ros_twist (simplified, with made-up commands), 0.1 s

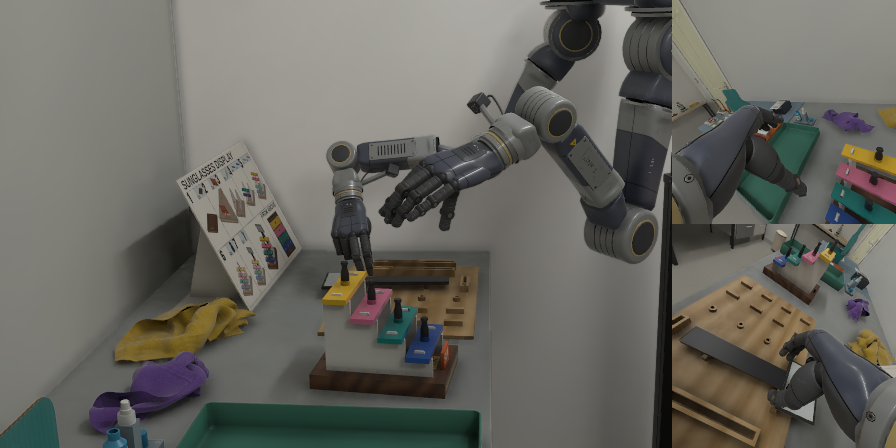R 517 -198 860, -19 4 -98, 23 97 0, 57, tips 15 11 125, 23 83 126, 6 83 125, -10 41 66, -21 39 60. L 512 351 1100, 46 -15 -87, -80 -49 -34, 96, tips 15 12 123, 21 -106 124, 4 -106 125, -13 -107 122, -28 -104 102. Base. Camera 751 1622 1438, -9 -96 -26, -99 11 -4

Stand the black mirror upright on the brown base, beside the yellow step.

right_twist: {linear: {x: -0.002, y: 0.010, z: -0.011}, angular: {x: 0.00, y: 0.00, z: 0.00}}
right_gripper: {position: 0.057}
right_thumb: {thumb_x: 0.000, thumb_y: 0.000, thumb_z: 0.000}
right_index: {index_x: 0.000, index_y: 0.000, index_z: 0.000}
right_middle: {middle_x: 0.000, middle_y: 0.000, middle_z: 0.000}
right_ring: {ring_x: 0.000, ring_y: 0.000, ring_z: 0.000}
right_little: {little_x: 0.000, little_y: 0.000, little_z: 0.000}
left_twist: {linear: {x: 0.000, y: 0.000, z: 0.000}, angular: {x: 0.00, y: 0.00, z: 0.00}}
left_gripper: {position: 0.096}
left_thumb: {thumb_x: 0.000, thumb_y: 0.000, thumb_z: 0.000}
left_index: {index_x: 0.000, index_y: 0.000, index_z: 0.000}
left_middle: {middle_x: 0.000, middle_y: 0.000, middle_z: 0.000}
left_ring: {ring_x: 0.000, ring_y: 0.000, ring_z: 0.000}
left_little: {little_x: 0.000, little_y: 0.000, little_z: 0.000}
cmd_vel: {linear: {x: 0.000, y: 0.000}, angular: {z: 0.00}}
